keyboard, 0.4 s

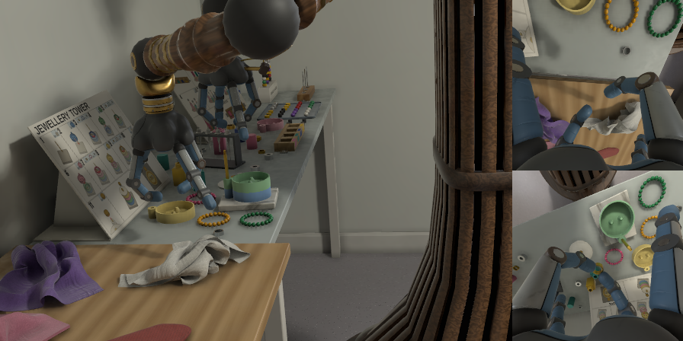R -99 389 1690, -1 100 1, -96 -1 -28, 15, tips 0 -18 162, 132 0 169, 0 16 163, -121 0 174. L -216 449 1358, 0 100 0, 78 0 63, 38, tips 0 29 163, 146 0 157, 0 -29 163, -145 0 159. Base. Camera 566, -3 29 96, 100 9 0

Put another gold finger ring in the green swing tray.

R> d33 f39 s79 x15 L> s1 x1
